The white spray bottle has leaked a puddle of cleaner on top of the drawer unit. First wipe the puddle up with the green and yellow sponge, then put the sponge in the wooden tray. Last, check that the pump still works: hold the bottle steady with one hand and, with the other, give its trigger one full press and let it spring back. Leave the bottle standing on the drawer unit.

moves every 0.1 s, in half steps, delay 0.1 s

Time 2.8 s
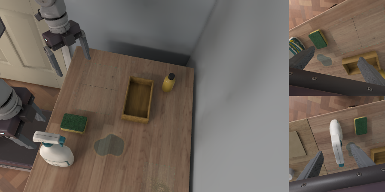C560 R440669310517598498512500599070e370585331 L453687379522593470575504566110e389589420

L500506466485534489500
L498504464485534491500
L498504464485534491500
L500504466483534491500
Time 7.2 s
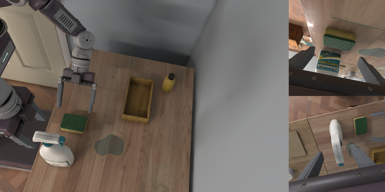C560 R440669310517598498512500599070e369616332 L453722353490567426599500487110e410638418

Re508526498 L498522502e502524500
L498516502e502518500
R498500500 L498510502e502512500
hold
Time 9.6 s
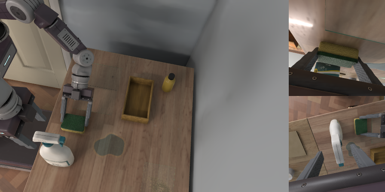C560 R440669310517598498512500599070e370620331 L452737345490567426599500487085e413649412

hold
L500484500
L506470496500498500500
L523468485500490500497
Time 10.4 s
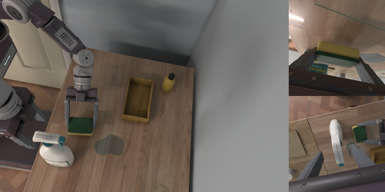C560 R440669310517598498512500599070e370620331 L463731338505567426600501507093e412649409

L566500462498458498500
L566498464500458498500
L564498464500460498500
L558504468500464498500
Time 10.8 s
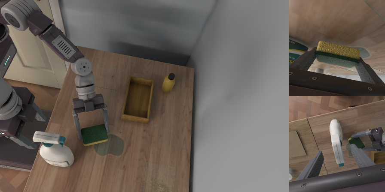C560 R440669310517598498512500599070e370620331 L477732330526567430594500535095e411652404

L550512475500470498500
L531520484498480500500
L516526493498490500500
L504522500500496498500
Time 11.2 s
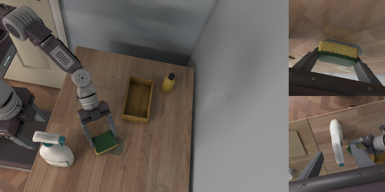C560 R440669310517598498512500599070e370620331 L484736326536567435587501549084e412658399

L500514502
hold
hold
L500492502
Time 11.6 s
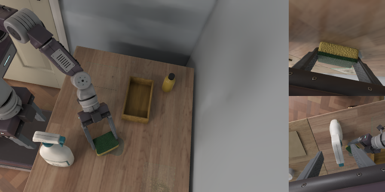C560 R440669310517598498512500599070e370620331 L484738326537567435587500549084e412659399

L504480500500498500500
L521472491500494500500
L537474484500490500500
L541494483500490500500
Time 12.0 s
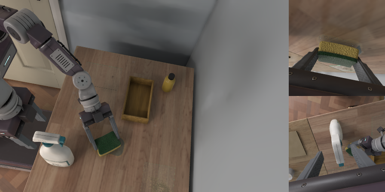C560 R440669310517598498512500599070e370620331 L489734324539567437585500553084e413661398

L537514484500490500500
L521522491
L506520496
L498510500
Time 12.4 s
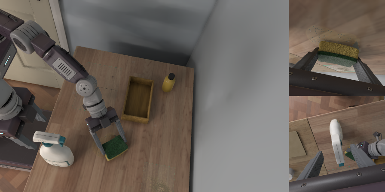C560 R440669310517598498512500599070e370620331 L494737322542567439583500556084e414670396

hold
hold
hold
hold
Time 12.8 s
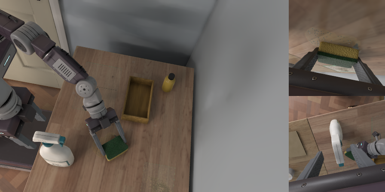C560 R440669310517598498512500599070e370620331 L494738322542567439583500556084e414671396

hold
hold
L493500488500498500500
L484500475498496500500
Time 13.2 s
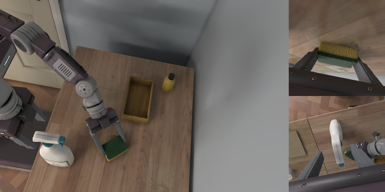C560 R440669310517598498512500599070e370620331 L494738321542567439582500557084e414671395

L467500476498500500500
L453500489500506500500
L445500509500510500500
L448500525500512502500
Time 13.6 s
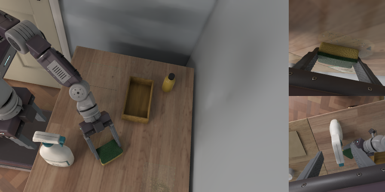C560 R440669310517598498512500599070e370620331 L486738318541566437584500555084e411664394

R498498504 L457500539500514502500
L469500548502514500500
L487500551502512500500
L505500550500508500500
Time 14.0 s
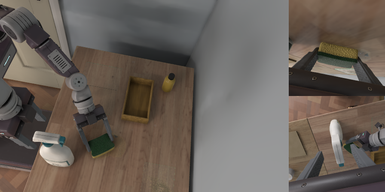C560 R440669310517598498512500599070e370620331 L480738327535567434588500547084e411656399

L523500542
L538500528500498502500
L550500509502492500500
L552500495502488500500
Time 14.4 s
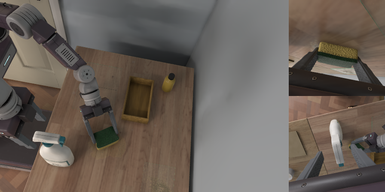C560 R440669310517598498512500599070e370620331 L487738332535567434588500547084e415660403

L547500479500488500500
L540500466500486500500
L529498456500486498500
L513498449500488498500
